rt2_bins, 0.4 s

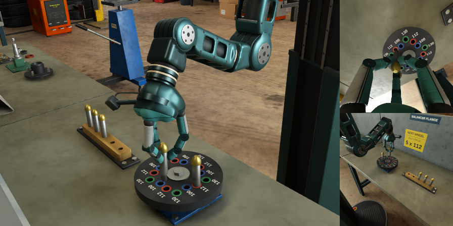R 412 203 153, 0 0 -100, -71 -71 0, 10, tips 0 -14 152, 11 6 152, -12 7 152. Base. Camera 533 810 547, -20 -88 -44, -97 25 -5

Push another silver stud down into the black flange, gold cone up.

0 127 130 120 128 128 128 202 128 128 128 128 128 128 128 127 128 128 128 128
